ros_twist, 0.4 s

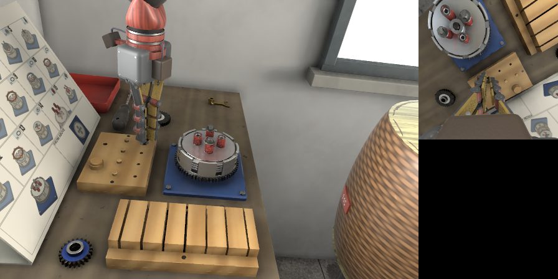R 632 28 899, 0 0 -100, 30 95 0, 6. Base. Camera 432 552 1256, 11 -83 -55, -97 -20 12

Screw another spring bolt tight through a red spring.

twist: {linear: {x: -0.155, y: -0.015, z: 0.132}, angular: {x: 0.00, y: 0.00, z: 0.00}}
gripper: {position: 0.000}
cmd_vel: {linear: {x: 0.000, y: 0.000}, angular: {z: 0.000}}
